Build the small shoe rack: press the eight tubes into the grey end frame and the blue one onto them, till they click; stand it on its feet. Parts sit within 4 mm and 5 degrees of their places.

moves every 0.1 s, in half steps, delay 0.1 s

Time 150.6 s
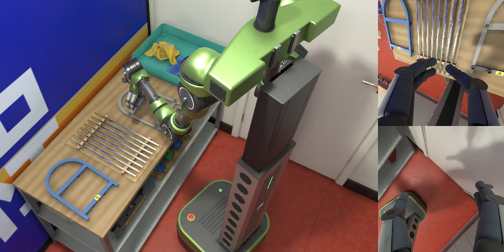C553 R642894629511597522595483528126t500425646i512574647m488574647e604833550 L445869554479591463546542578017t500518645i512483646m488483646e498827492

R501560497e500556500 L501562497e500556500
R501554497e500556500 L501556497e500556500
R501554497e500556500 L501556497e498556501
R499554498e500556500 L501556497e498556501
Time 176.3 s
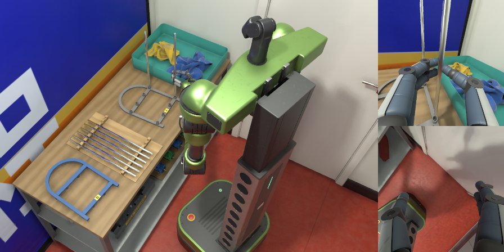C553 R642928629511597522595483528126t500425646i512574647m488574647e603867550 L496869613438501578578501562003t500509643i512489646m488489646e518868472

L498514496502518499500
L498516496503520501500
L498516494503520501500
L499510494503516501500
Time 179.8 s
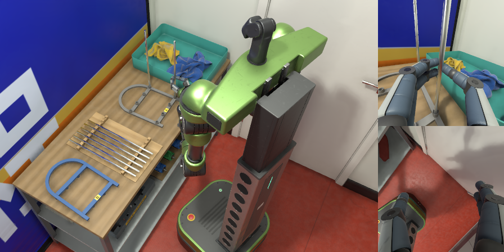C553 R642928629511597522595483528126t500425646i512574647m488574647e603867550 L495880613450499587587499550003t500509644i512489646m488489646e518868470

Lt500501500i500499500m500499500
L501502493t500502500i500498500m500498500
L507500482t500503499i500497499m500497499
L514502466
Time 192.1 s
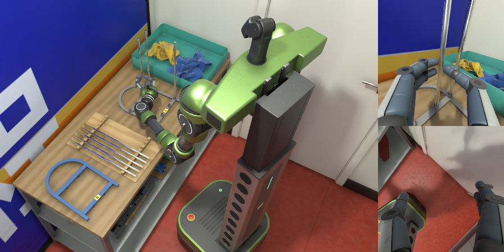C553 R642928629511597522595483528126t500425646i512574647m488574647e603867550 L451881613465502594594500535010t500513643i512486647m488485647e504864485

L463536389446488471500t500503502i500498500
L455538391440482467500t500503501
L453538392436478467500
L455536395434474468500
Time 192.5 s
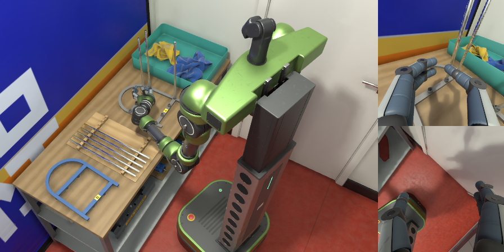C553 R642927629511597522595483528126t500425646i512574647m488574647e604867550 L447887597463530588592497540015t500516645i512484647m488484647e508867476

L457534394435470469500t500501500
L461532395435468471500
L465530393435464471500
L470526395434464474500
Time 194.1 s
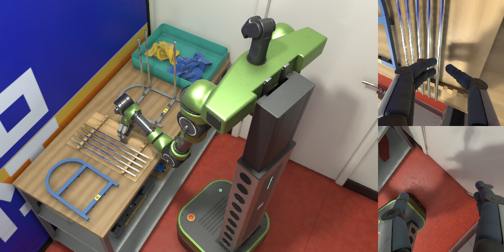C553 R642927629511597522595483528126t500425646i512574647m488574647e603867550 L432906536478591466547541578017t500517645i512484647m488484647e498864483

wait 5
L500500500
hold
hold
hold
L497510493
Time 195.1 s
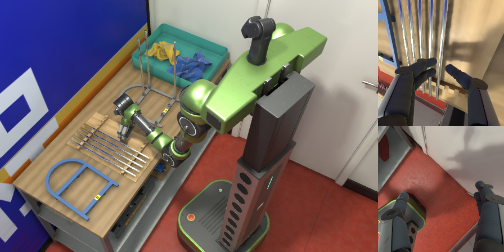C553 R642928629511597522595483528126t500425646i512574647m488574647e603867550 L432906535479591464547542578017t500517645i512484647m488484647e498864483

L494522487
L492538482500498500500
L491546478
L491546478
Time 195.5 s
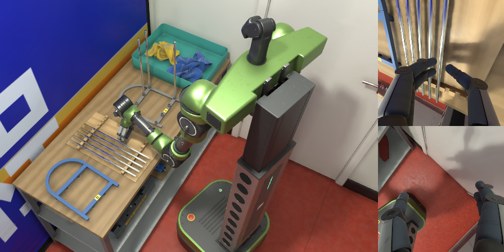C553 R642928629511597522595483528126t500425646i512574647m488574647e603867550 L431909534479591464546542578017t500517645i512484647m488484647e498864482

L491540480
L496526486
hold
L500504496
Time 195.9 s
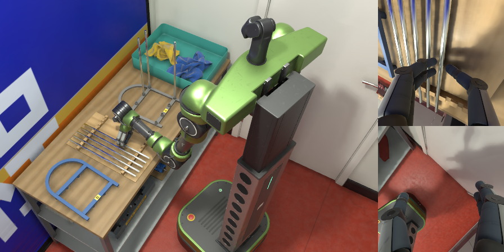C553 R642927629511597522595483528126t500425646i512574647m488574647e603867550 L430915531479591464546542578017t500517645i512484647m488484647e499864481

hold
L499500498498500501500
hold
hold
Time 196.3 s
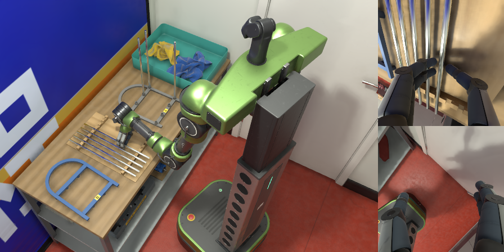C553 R642928629511597522595483528126t500425646i512574647m488574647e603867550 L430916530479591463546542578017t500517645i512484647m488484647e499864481

hold
Lt500497500i500504500m500505500
L501496497t500496500i500505500m500506500
Lt500496500i500505500
Lt500496501i500505500m500506500
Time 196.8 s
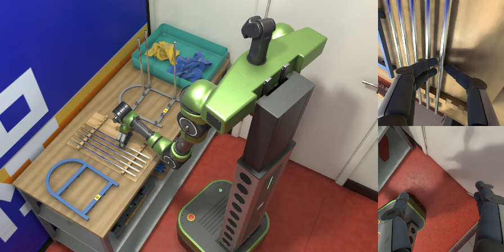C553 R642928629511597522595483528126t500425646i512574647m488574647e603867550 L430916530479590463546543578012t500515645i512486647m488487647e499864481

Lt500496501i500505500m500501500
Lt500499500i500501500m500502499
Lt500487493i500510495m500512494
L500496500t500475485i500520490m500522489
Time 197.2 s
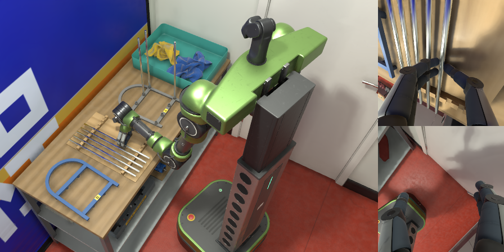C553 R642927629511597522595483528126t500425646i512574647m488574647e603867550 L430916530479590463546543578007t500513647i512489648m488489648e499864481

L500482500t500467478i500528484m500529484
L503462503504502500500t500470479
L513440516514508503500t500471481m500529484
L526424535524516505500i500528484
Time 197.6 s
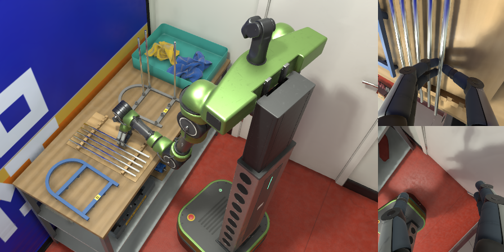C553 R642927629511597522595483528126t500425646i512574647m488574647e603867550 L430914531479591463546542578003t500509643i512489647m488489647e499864481

L539414555535526507500
L549412573547534508500
L556416580553538512500
L560422583559538516500
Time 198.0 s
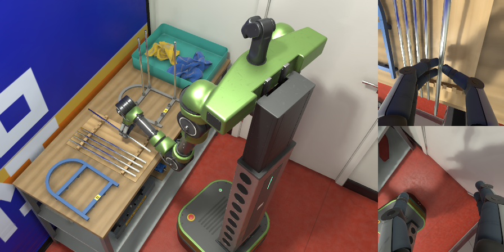C553 R642927629511597522595483528126t500425646i512574647m488574647e603867550 L435902539472594482554531578002t500509643i512489647m488489647e502865479

L563428582563538519500
L565432581563536521500t500472483
L565434581564536523500
L567436580564534523500
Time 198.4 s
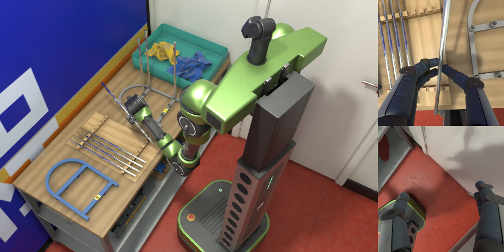C553 R642928629511597522595483528126t500425646i512574647m488574647e603867550 L444890553464591519568512572002t500509643i512489647m488489647e510867473

L571440578564534523500
L573444578564534523500
L577448578565532524500
L581450578566530526500
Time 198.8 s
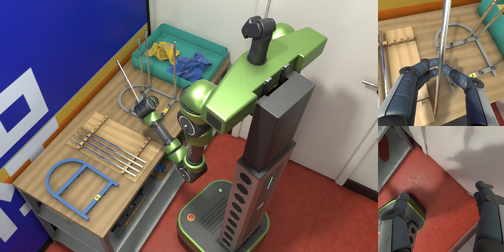C553 R642928629511597522595483528126t500425646i512574647m488574647e603867550 L455880567460574555580499560002t500509643i512489647m488489647e517868465

L587456580565526531500
L591462581566524532500t500473483i500529483m500530483
L594468582563520534500
L595474579561516535500
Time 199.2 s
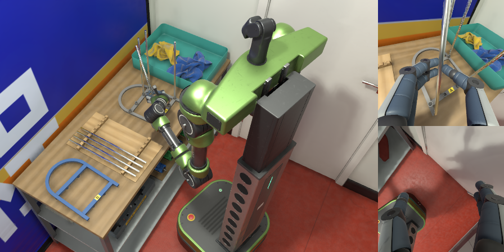C553 R642928629511597522595483528126t500425646i512574647m488574647e603867550 L468872581462543582589493545002t500509643i512490647m488489647e522868459

L590488572554512534500
L580504564546510530500
L556522544534506523500
L532532523
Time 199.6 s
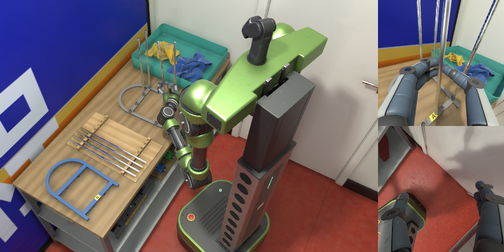C553 R642928629511597522595483528126t500425646i512574647m488574647e603867550 L483868594464510593593497537002t500509643i512490647m488490647e522868457

L514528507
hold
L504506498
hold
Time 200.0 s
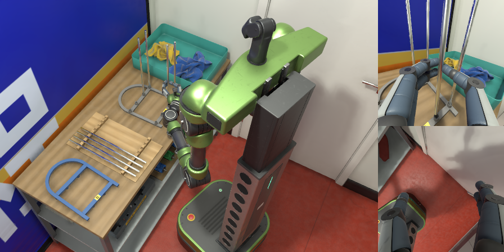C553 R642928629511597522595483528126t500425646i512574647m488574647e603867550 L487873597465500594594500535002t500509643i512490647m488490647e521868458

hold
Lt500473484i500529482
L499500498
L501508497
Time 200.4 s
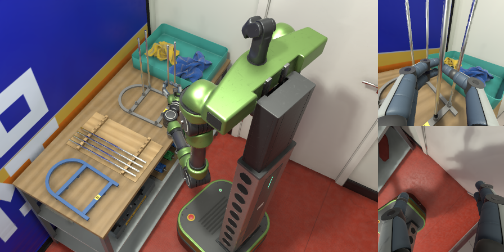C553 R642928629511597522595483528126t500425646i512574647m488574647e603867550 L487873597465500594594500535002t500509643i512490646m488490647e521868458

L502520499
L502530499
L502534499
L501536497498500501500
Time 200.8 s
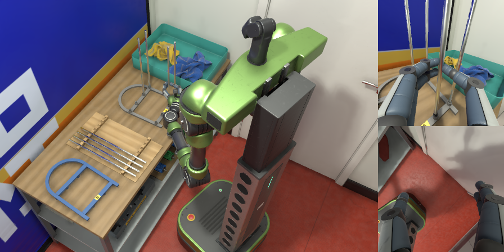C553 R642928629511597522595483528126t500425646i512574647m488574647e603867550 L487876597465500594594500535002t500509643i512490646m488490647e521868458

L503536497
L502534495
L500530496
L500526496
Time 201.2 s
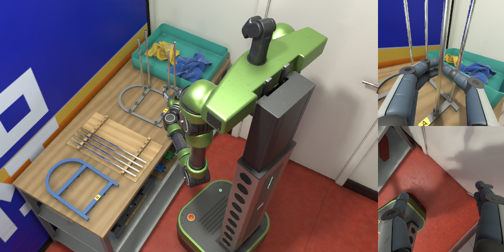C553 R642927629511597522595483528126t500425646i512574647m488574647e603867550 L487880597465499594594500535002t500509643i512490646m488490647e520868459

hold
L500514496t500471481i500527485m500528485
L498506496
L498498496
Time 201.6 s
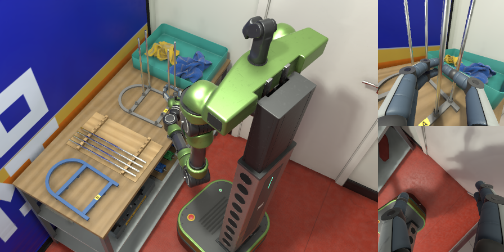C553 R642928629511597522595483528126t500425646i512574647m488574647e603867550 L487881597465499594594501535002t500509643i512490646m488490647e520868460

L499492498499500498500
L499492498
L499492498
hold
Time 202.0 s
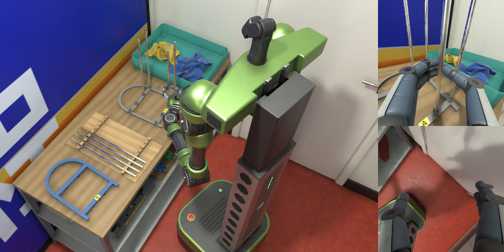C553 R642928629511597522595483528126t500425646i512574647m488574647e603867550 L487880598465500594594500535002t500509643i512490646m488490647e520868459

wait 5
L500496496
hold
hold
hold
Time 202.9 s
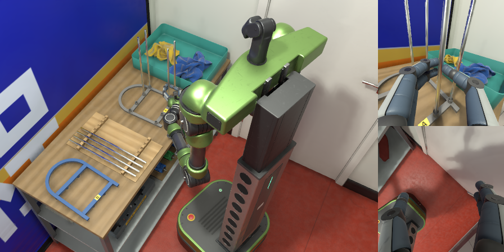C553 R642928629511597522595483528126t500425646i512574647m488574647e603867550 L487880598465500594594500535002t500509643i512489646m488490647e521868459

L500502496t500478487i500521489m500522489
L500504496t500492496i500508497m500508497
Lt500501500i500499500m500499500
L500502496t500502500i500498500m500498500
L505502481t500502500i500497500m500497500
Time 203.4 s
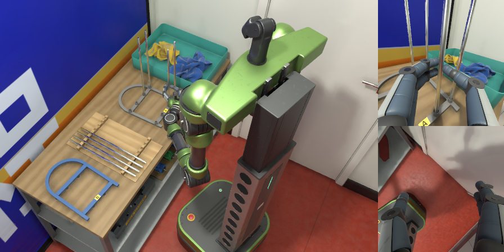C553 R642928629511597522595483528126t500425646i512574647m488574647e603867550 L487880597465500594594500535005t500511643i512489647m488489647e521868459

L509502461497500499500t500502500i500497500m500497500
L499510433489498494500
L484518411477496486500i500497500m500497500
L457528399463492479500t500502501
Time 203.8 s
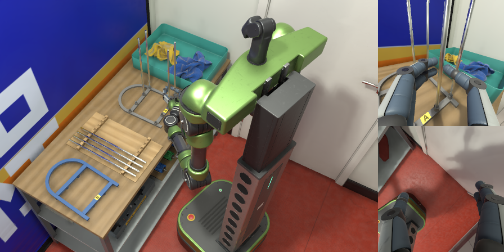C553 R642928629511597522595483528126t500425646i512574647m488574647e603867550 L488881593465502594594500535011t500513644i512485647m488485647e522867455

L435534395453488472500t500503502
L416540401445484467500
L404542408437478466500t500503501
L396540414435472465500
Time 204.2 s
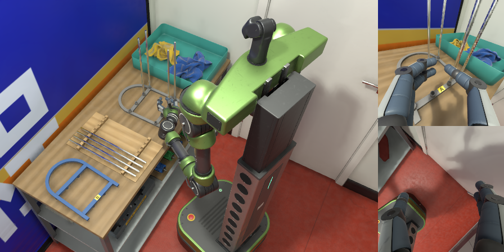C553 R642927629511597522595483528126t500425646i512574647m488574647e603867550 L480886577463527589592496540015t500516645i512483647m488483647e529866447

L393538418432468468500
L395534417433464470500
L400528419432464473500
L404524419432462475500
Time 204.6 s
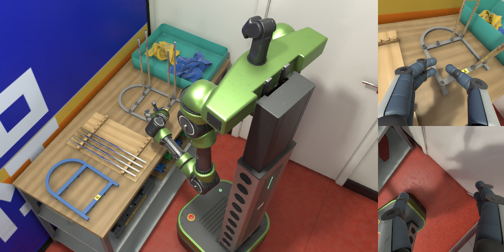C553 R642928629511597522595483528126t500425646i512574647m488574647e603867550 L464894564459562567584497554017t500518645i512483647m488483647e529867453

L410520421433460476500
L412518422433460476500
L415516423433458476500
L417518423434458478500
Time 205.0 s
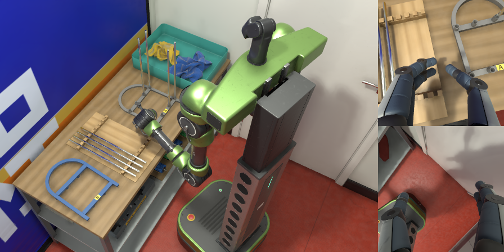C553 R642928629511597522595483528126t500425646i512574647m488574647e603867550 L449898551459585532572509569017t500518645i512483647m488483647e520868463

L421520423436458477500
L426524423439458480500
L431524425442460481500
L444520435451466486500
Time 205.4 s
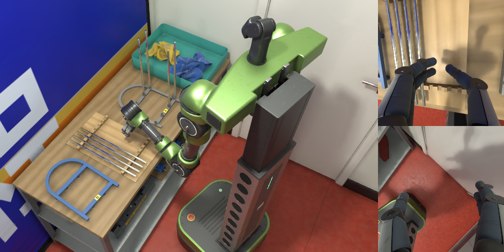C553 R642928629511597522595483528126t500425646i512574647m488574647e603867550 L436902538468594492557527578017t500518645i512483647m488483647e507867474

L459514450463474490500
L478508468478484494500
L490504482
hold
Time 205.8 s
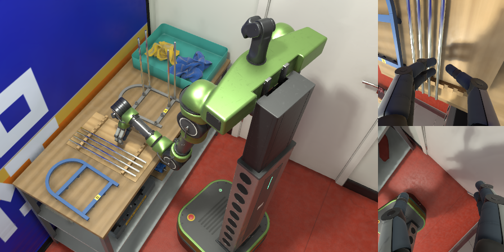C553 R642927629511597522595483528126t500425646i512574647m488574647e603867550 L429905529478591466547541578017t500518645i512483647m488483647e499864480

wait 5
L500500500
hold
hold
hold
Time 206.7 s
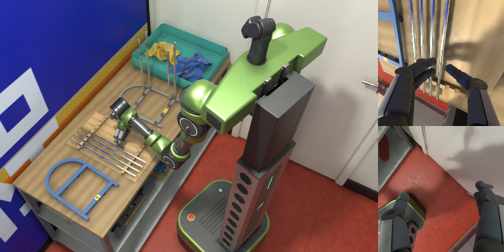C553 R642927629511597522595483528126t500425646i512574647m488574647e603867550 L428905528478591464546542578017t500518645i512483647m488483647e498864481

L498512494
L495524489
L492540482
L491548478
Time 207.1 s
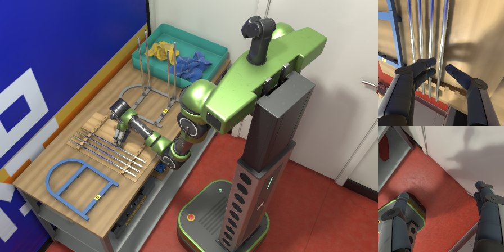C553 R642928629511597522595483528126t500425646i512574647m488574647e603867550 L428908527478591464546542578017t500518645i512483647m488483647e498864480

L491548478
L492542482500500500500
L494528487
hold
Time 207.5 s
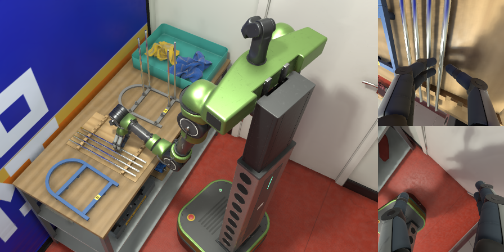C553 R642927629511597522595483528126t500425646i512574647m488574647e603867550 L426915524478591464546542578017t500518645i512483647m488483647e499865479

hold
hold
hold
Lt500496500i500505500m500505500
Lt500495500i500506500m500506500
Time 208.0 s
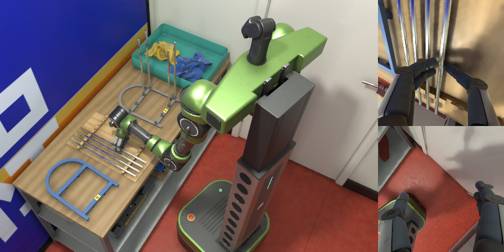C553 R642927629511597522595483528126t500425646i512574647m488574647e603867550 L426916524478591464546542578017t500518645i512483647m488483647e499865479

Lt500495500m500506499
Lt500495500i500506499m500507499
Lt500495500i500501499m500502499
Lt500494498i500506498m500506498
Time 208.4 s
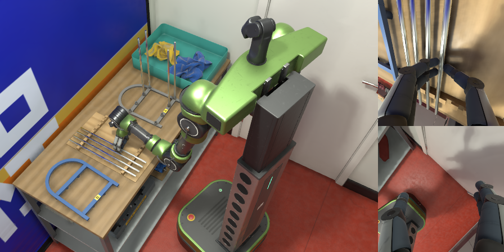C553 R642927629511597522595483528126t500425646i512574647m488574647e603867550 L426916524478591464546542578007t500512646i512488647m488489647e499865479

Lt500481490i500516493m500516493
Lt500471481i500526487m500525487
L501496497t500469478i500528484m500528484
L502480499i500529484m500529484
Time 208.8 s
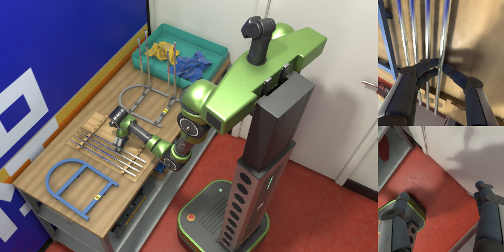C553 R642927629511597522595483528126t500425646i512574647m488574647e603867550 L426916524478591464546542578003t500509644i512489647m488489647e499865479

L502462504503502501500t500471481
L501436522512508503500
L501418543525518507500
L502406566540526511500
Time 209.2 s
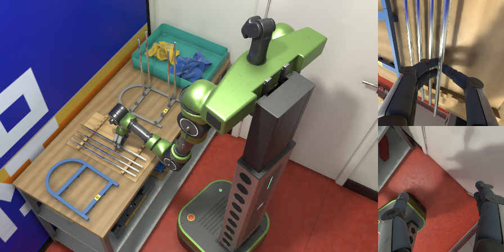C553 R642927629511597522595483528126t500425646i512574647m488574647e603867550 L426910526477592467547540578002t500509643i512489646m488490646e499865479

L505404583550534515500
L508410595556536519500
L510416598560536524500
L512422599564534527500
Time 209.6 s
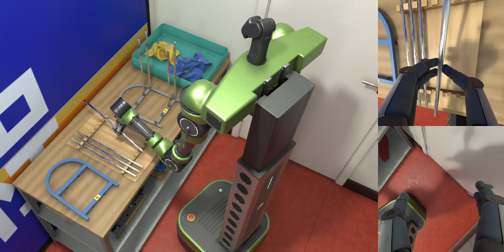C553 R642928629511597522595483528126t500425646i512574647m488574647e603867550 L427896540466594497558524578002t500509643i512489646m488490646e500865478

L515424600565532531500
L517426601567532530500
L518428603566532532500
L523436603566530532500
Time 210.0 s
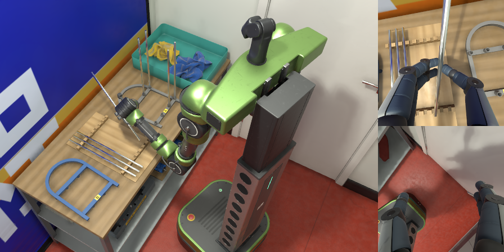C553 R642927629511597522595483528126t500425646i512574647m488574647e603867550 L429884557455582535569508571002t500509643i512489646m488490646e505866475

L525442604565528535500
L530452605566526537500t500472483m500529484
L533458608565524540500
L538466608564518542500
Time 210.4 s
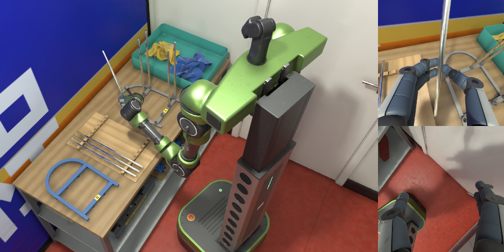C553 R642927629511597522595483528126t500425646i512574647m488574647e603867550 L432874575450554567580499561002t500509643i512489646m488490646e509867472

L540472609563512545500
L541484604560506544500
L538500594552504539500
L528520566536500528500
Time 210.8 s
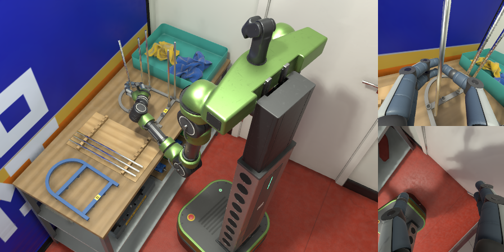C553 R642928629511597522595483528126t500425646i512574647m488574647e603867550 L439869593447516583584499554002t500509643i512490646m488490646e511867472

L518534538521500517500
L508530514
L503518503
hold
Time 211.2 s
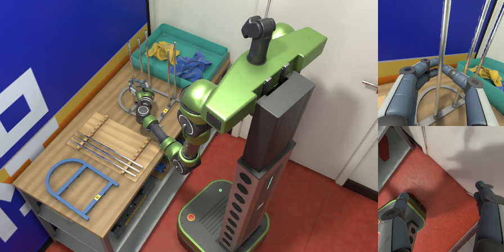C553 R642928629511597522595483528126t500425646i512574647m488574647e603867550 L441873600446501584584500554002t500509643i512490646m488490646e510867475

hold
hold
hold
L499512498504500500500
L499526498507500501500
